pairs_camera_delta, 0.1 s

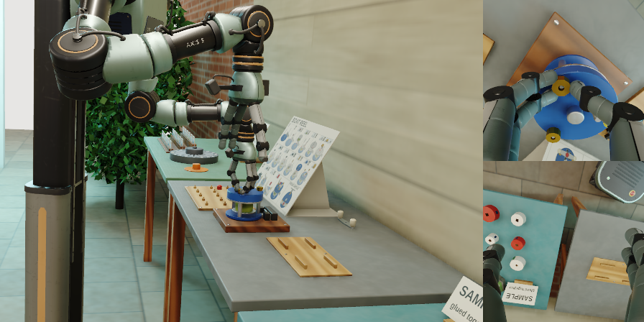R 5 -26 1119, -4 98 18, -47 -18 87, 126, tips 0 -75 146, 12 74 147, -12 74 147. L -1 83 1777, -7 98 18, -76 -17 63, 12, tips 0 15 145, 12 -15 147, -12 -13 146. Base. Camera 519, 7 -98 -18

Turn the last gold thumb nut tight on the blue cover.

R: position x=+0 y=+0 z=+0 thumb thumb_x=+0 thumb_y=+0 thumb_z=+0 index index_x=+0 index_y=+0 index_z=+0 middle middle_x=+0 middle_y=+0 middle_z=+0 | L: position x=+0 y=+0 z=-1 rotation rx=+1.1 ry=-15.1 rz=-2.6 grip=+4 thumb thumb_x=+0 thumb_y=+3 thumb_z=+0 index index_x=+0 index_y=-3 index_z=+0 middle middle_x=+0 middle_y=-3 middle_z=+0 | base forward=+0 left=+0 turn_left=+0.0
